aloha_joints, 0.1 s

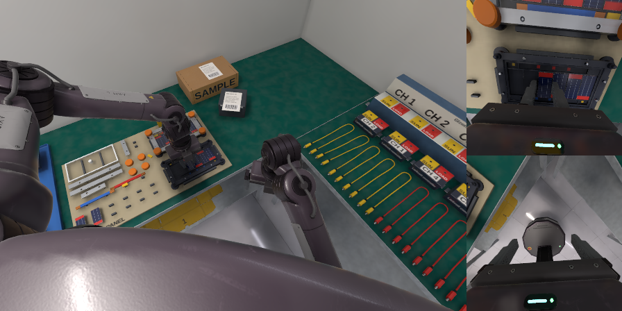R joints 0 0 -32 114 0 -114 33, 374 -33 142, 0 0 -100, 0 -100 0, 110. L joints 82 44 -121 87 -53 -3 -3, 469 269 29, 0 0 -100, 69 -73 0, 31. Torso joints 825. Camera 122 16 721, 51 11 -85, 21 -98 0
[1.439, 0.765, -2.113, 1.510, -0.934, -0.060, -0.061, 0.28, -0.004, 0.003, -0.566, 1.990, -0.003, -1.985, 0.568, 1.00, 0.825]

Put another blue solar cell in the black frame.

[1.454, 0.777, -2.109, 1.528, -0.949, -0.060, -0.057, 0.28, -0.004, 0.003, -0.566, 1.992, -0.003, -1.986, 0.569, 1.00, 0.824]
